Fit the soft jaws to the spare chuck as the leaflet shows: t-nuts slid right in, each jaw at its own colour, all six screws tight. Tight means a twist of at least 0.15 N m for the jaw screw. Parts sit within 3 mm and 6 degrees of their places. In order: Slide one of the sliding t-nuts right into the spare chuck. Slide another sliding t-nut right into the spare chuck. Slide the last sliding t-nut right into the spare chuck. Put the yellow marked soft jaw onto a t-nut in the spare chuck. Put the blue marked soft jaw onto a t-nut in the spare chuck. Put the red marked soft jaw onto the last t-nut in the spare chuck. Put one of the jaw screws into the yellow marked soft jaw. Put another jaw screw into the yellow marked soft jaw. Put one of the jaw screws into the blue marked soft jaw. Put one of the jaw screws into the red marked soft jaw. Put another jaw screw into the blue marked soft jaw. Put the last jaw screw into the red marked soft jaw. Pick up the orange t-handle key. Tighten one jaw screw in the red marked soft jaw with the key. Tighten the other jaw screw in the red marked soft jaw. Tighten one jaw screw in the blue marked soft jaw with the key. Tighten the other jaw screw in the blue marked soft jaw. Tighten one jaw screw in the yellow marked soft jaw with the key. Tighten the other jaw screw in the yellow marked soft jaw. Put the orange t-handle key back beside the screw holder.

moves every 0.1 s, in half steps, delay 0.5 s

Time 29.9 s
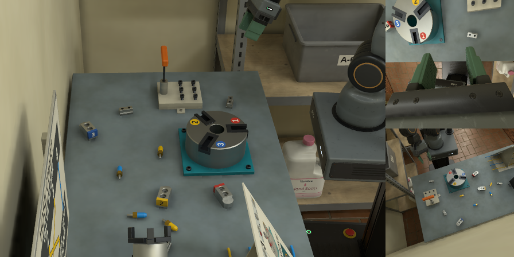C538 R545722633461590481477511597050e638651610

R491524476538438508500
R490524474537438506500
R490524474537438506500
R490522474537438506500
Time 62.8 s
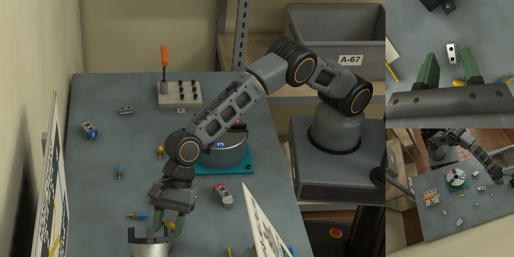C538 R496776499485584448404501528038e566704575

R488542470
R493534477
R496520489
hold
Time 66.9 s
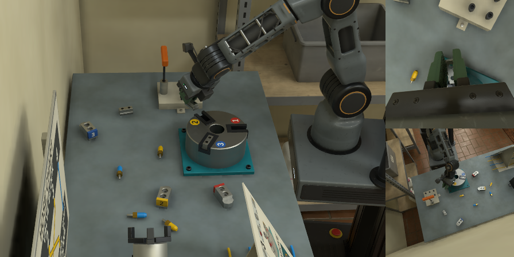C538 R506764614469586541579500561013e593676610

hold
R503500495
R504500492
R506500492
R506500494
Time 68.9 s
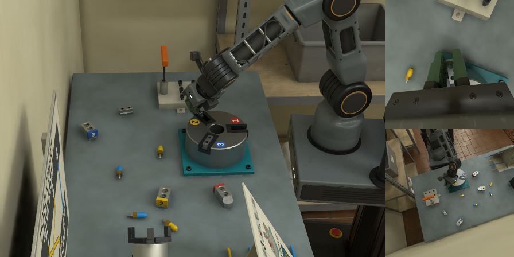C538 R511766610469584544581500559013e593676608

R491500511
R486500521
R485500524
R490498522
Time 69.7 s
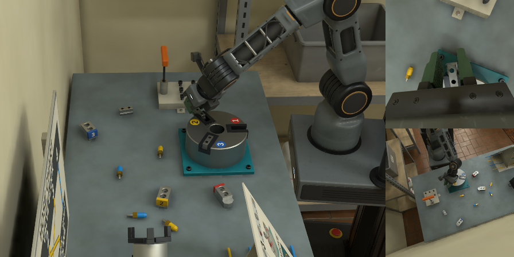C538 R510766611469584544581500558025e593676609

R516500484
R516500478
R515500481
R512500484
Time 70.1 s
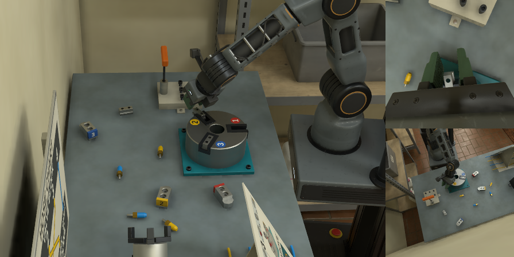C538 R511766615469584544581500559025e595675610

R508500491
R504500494
hold
hold
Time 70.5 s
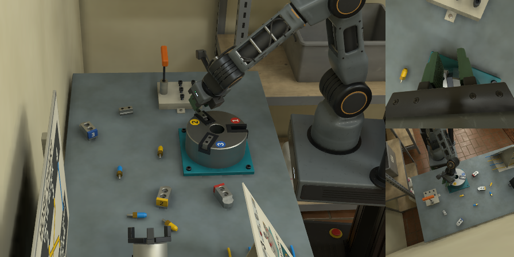C538 R515766612469584544581500559025e597675609

R499498503
R494492506498502501500
R483472512489512506500
R471454515476522512512
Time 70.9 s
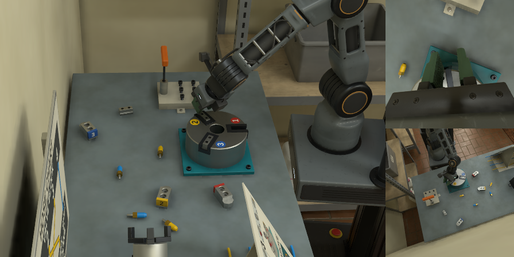C538 R516766610469584544581500558025e598675609

R457456516461530517500
R445470513449536518500
R439482513444540516500
R437486512445542513500
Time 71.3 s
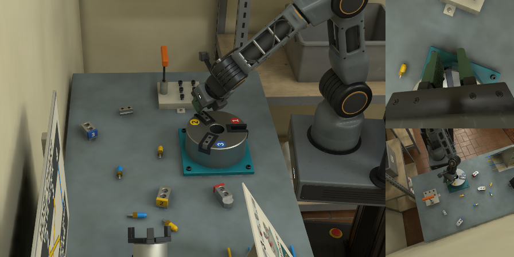C538 R515765611469585543582501557025e598674610

R433488515452548513500
R431492516457552511500
R440494515467548508500
R448498515475544506500
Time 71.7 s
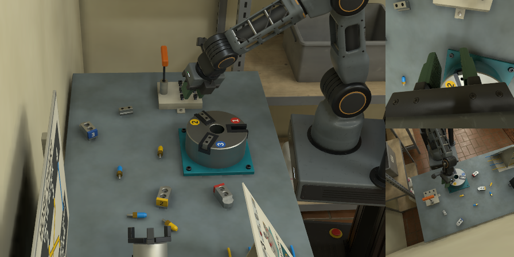C538 R507758613467590527590521537037e598674612

R452500515479542507500
R449504516480544504500
R438512518477552501500
R431522520472558498500
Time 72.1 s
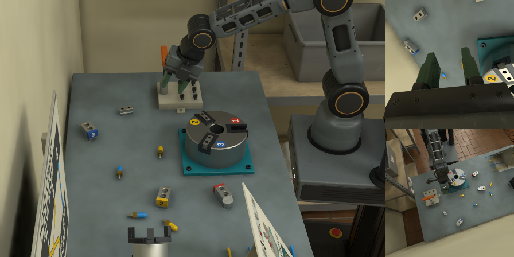C538 R491755617464593505592536488037e587677615

R431538520468560493500
R431548520467560488500
R435558519469556483500
R442562516473550481500
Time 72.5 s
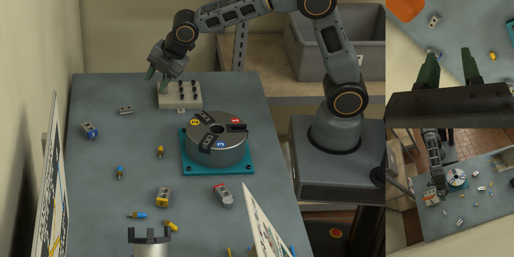C538 R482755619462593502584535458037e581680616

R459558509481536487500
R473548502489522493500
R489526499
R496510499
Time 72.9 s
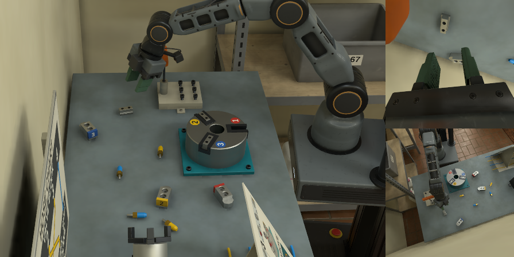C538 R465764624469595496554514417037e560695620

R500500500501500502500
hold
hold
R496522499
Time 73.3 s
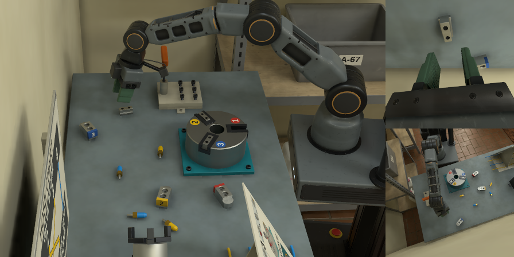C538 R458774626476597491534499406037e552705621

R491542497500500500462
R489550497
R491538497
R495522497
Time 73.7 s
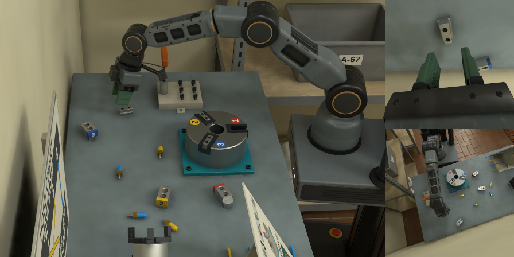C538 R458776626476597491533499405037e551705621

hold
hold
hold
hold
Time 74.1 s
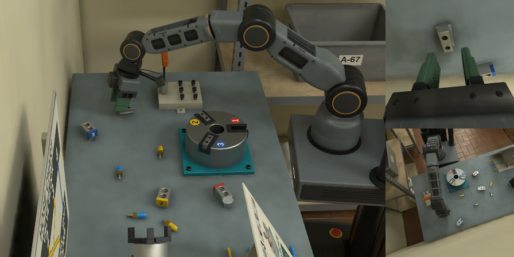C538 R456783625476597491533499405030e548710621

hold
R506466500503492501500
R513432496507480502500
R536412488513464508500
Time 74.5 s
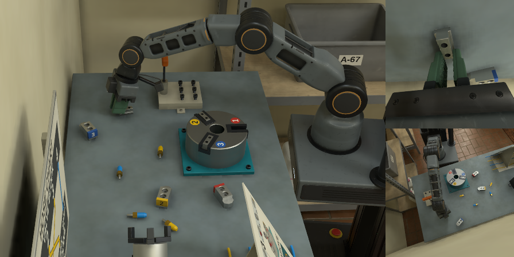C538 R455785625476597491533499405013e548711621

R559414481518454511500
R574412476523448514500
R580416474525444513500
R585424471526440510500
R590430471526438509500
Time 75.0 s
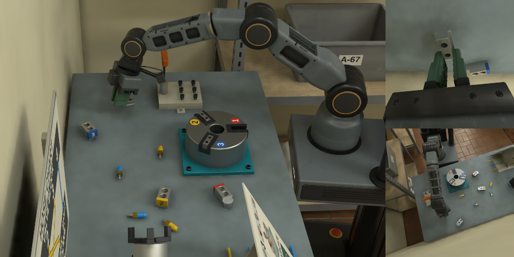C538 R459774624474596492546505411013e553703620

R590442471527436504500
R591454471528436502500
R591468469527434498500
R589478469524436497500
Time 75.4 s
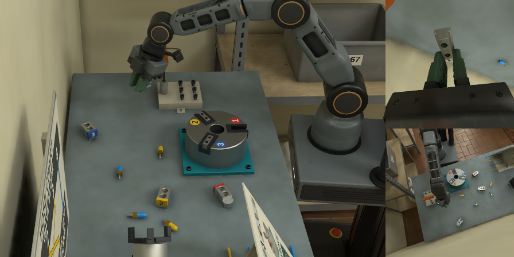C538 R475756618466594497575525439013e573684616

R576488476520444496500
R565494479515452495500
R564500477515450493500
R572504475516446491500
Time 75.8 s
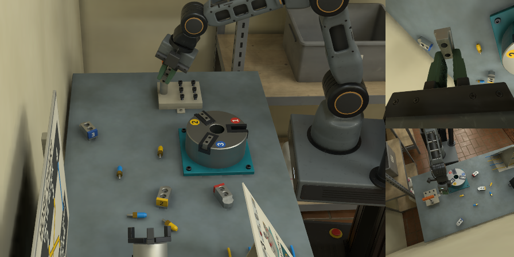C538 R492747613464593499591535479013e589677615

R582508474517440488500
R588514472519436486500
R591520471517434482500
R591526471514434477500
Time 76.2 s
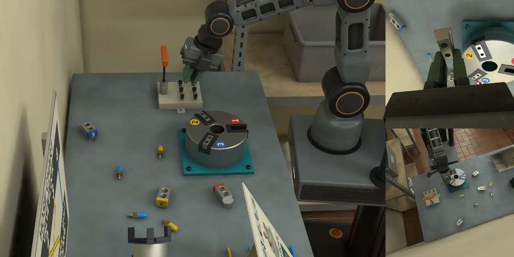C538 R508744608467594498592533521013e604673614

R590532471512434473500
R588538472509436470500
R586544474507438464500
R586548474504440461500
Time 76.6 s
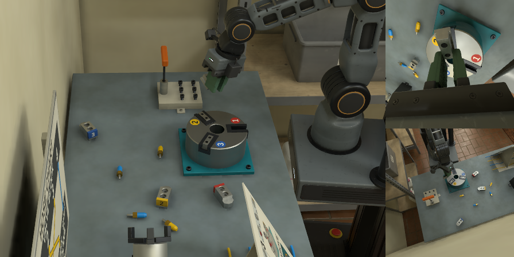C538 R525747602476597497575520563013e616673615

R582548474500442462500
R572546477497446463500
R541542483493458473500
R512536490495472485500
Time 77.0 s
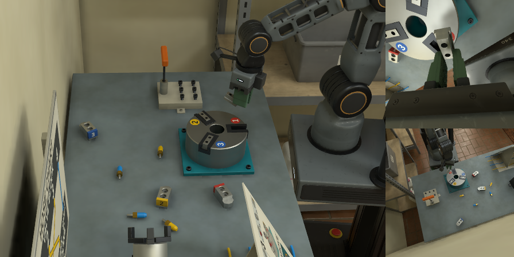C538 R547755596500600499534501594013e623673617

R498522494498488494500
R497508499
hold
hold
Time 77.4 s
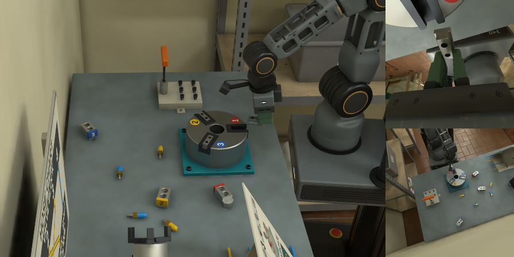C538 R561764591523597502499498600013e619673616

hold
R496498499
R491498499
R489498499
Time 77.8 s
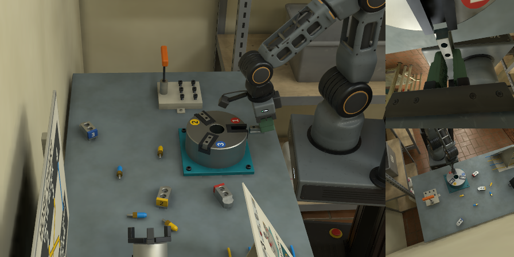C538 R561768590526596503490500600013e614673614

R489500499
R492500501
R492500501
hold
R497500499
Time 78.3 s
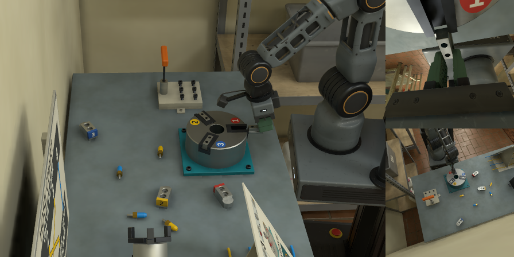C538 R559767590526596503490500600013e613673614

hold
hold
R492498501
R485498499
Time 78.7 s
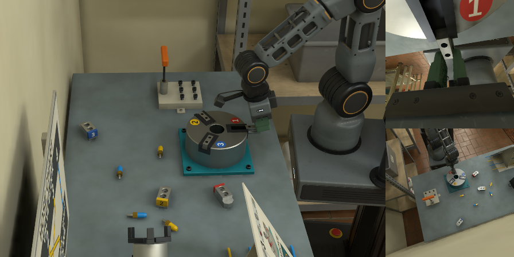C538 R558767590526596503490500600013e611673613

R480500498
R483502499500500500513
R489500499
hold
hold
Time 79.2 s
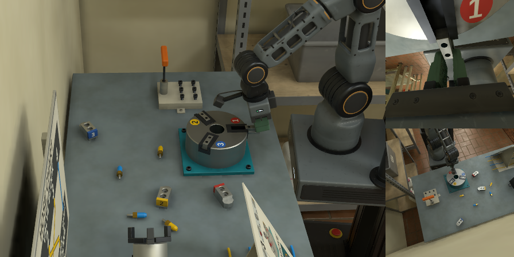C538 R557767590526596502490500600013e611673613

hold
hold
R503500501
R511500503
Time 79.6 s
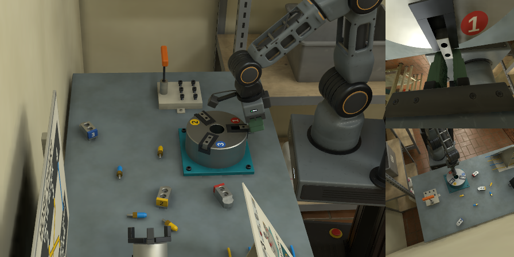C538 R553767590526596502490500600018e608673612

R521500502
R524498503
R518498505
R509500516
R500500527
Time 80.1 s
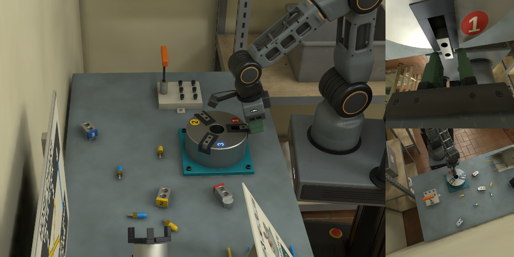C538 R554767590526596502490500600026e608673612

R490500522
R483500512
R475500502
R472500498
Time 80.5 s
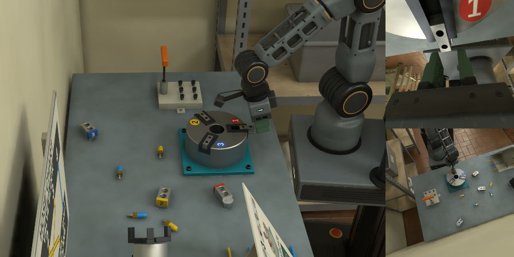C538 R558767591526596502490500600026e612673614

R476500497
R482500497
R489500499
R492500501
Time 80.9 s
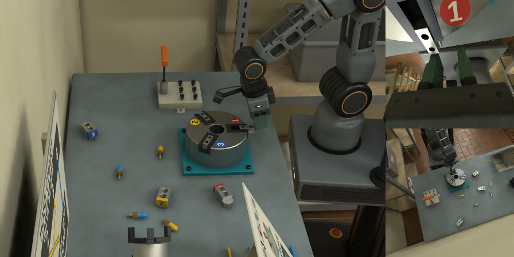C538 R556767594527596502491500600026e610673613

hold
hold
R502498499
R504492499499498503500
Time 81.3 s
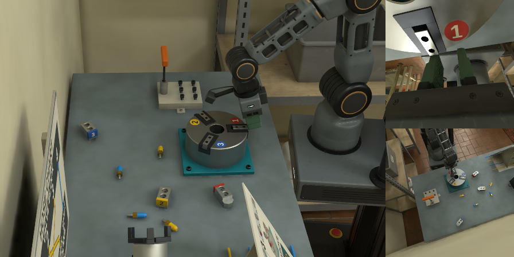C538 R551767594527596502490500600026e607673612

R499472492495486510500
R487458479488474523525
R458466461485466538500
R433486448483464552500
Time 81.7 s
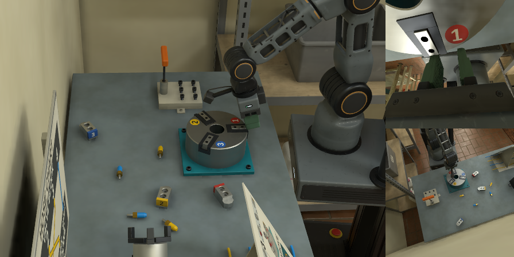C538 R551767594527596502490500600026e606673612

R415498437486458555500
R411500432491454551500
R416500434496456539500
R429498443500460527500
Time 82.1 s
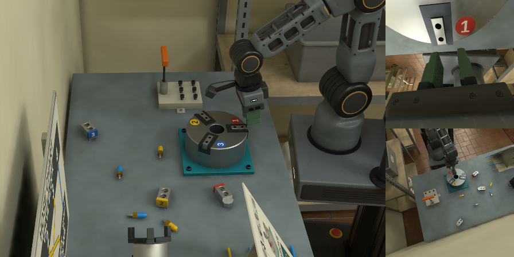C538 R549761591515599499477504597026e612673614

R444500455502466518500
R451502459502470512500
R442506451502464508500
R428510439502456506500
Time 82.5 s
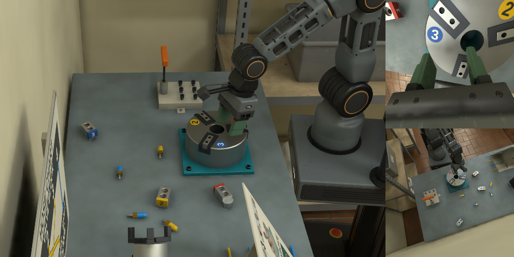C538 R529761576478597489445497583051e609673612

R418522428494448500500
R416532422486442494500
R421542424480444490500
R434546433477452488500
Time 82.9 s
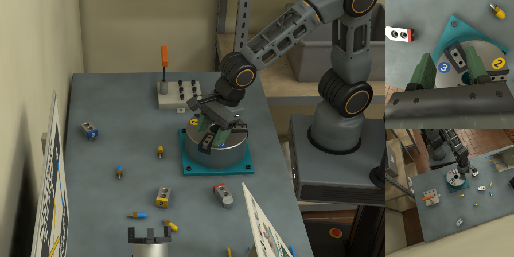C538 R518761566472595484426489567051e600674607

R457546451483468493500
R478542469489480499500
R493526485
hold
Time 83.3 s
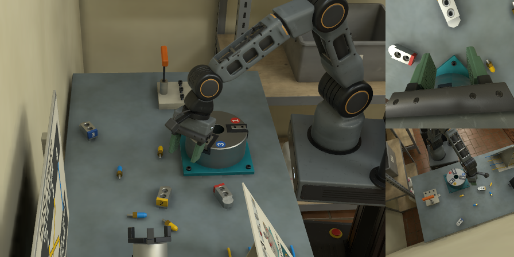C538 R501767550484593468406496534051e579683598

hold
R500500500
R499504498
R496524489
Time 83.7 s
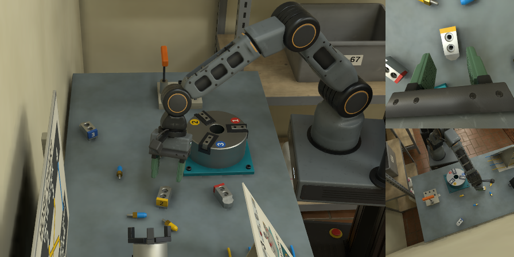C538 R495775543493591458402501517051e568692594

R495542478500500500460
R495550477500500500460
R496540480500500500460
R498524488500500500460
R499508496500500500463
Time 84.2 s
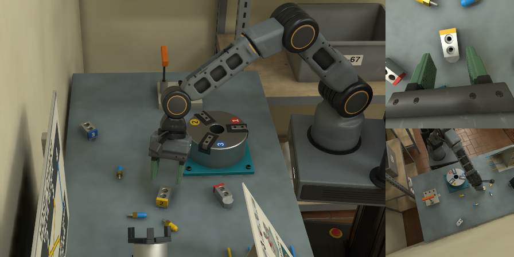C538 R495776542493590458402501518051e567692593

R500500500
hold
hold
hold
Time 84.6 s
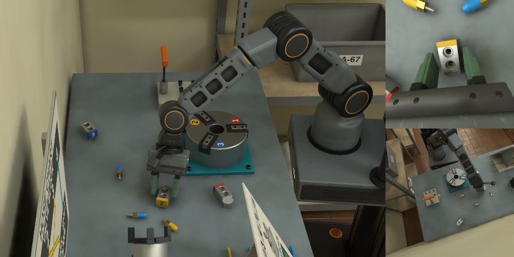C538 R494785538493591458402501518033e563697590

R502466506501512497500
R504432513503524497500
R511412534508544499500
R518416555511560501500
R521424567509570503500
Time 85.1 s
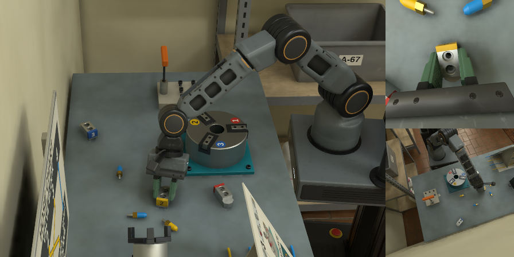C538 R494785538493591458402501518028e563697590

R524434570508572504500
R527448571503572501500
R526462569495572497500
R525476565490568495500
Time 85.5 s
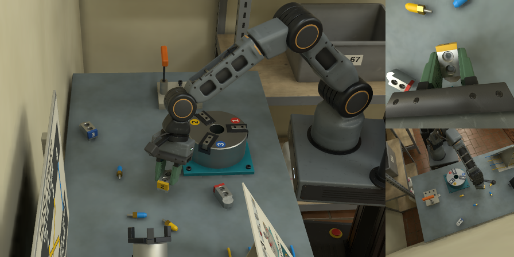C538 R495772543485592465409501540028e570691593

R523486558489562493500
R520494550489554491500
R518498545489548491500
R522498550489554491500
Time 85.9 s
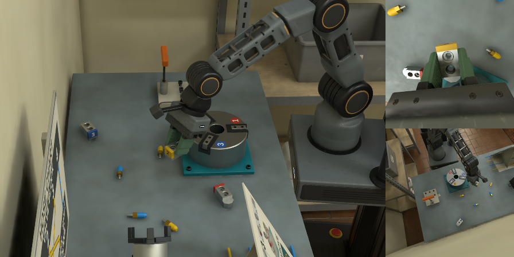C538 R500760557469593480440498580028e585680600

R527498559493564490500
R530500566497570490500
R528500569504572492500
R528498569511570496500
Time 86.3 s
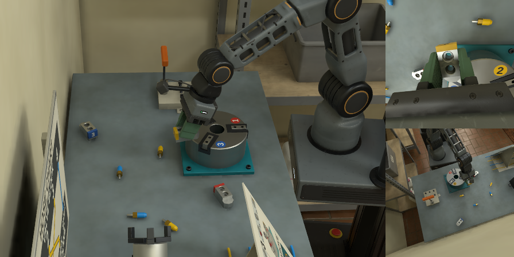C538 R505757570467593486484509598028e594676606

R528498567519570500500
R526502563522568503500
R523506558523560505500
R517518541517544507500
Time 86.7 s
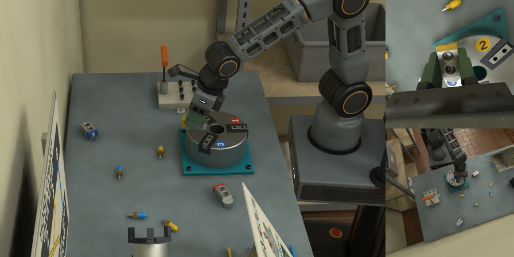C538 R510757581469595497527512596028e598675609

R509528522508528506500
R502522508503512503500
hold
hold
